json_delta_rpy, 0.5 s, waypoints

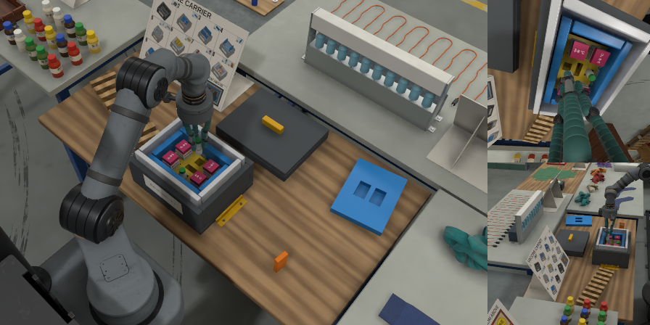R 536 268 169, 0 0 -100, -49 -87 0, 21. Base. Camera -87 -429 1345, 45 38 -81, 66 -75 2

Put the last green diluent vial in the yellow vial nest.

{"arm": {"position": {"x": -1.1, "y": -0.1, "z": -52.9}, "rotation": {"roll": 0.1, "pitch": -0.2, "yaw": 0.1}, "grip": 0.14}, "base": {"forward": 0.0, "left": 0.2, "turn_left": 0.0}}
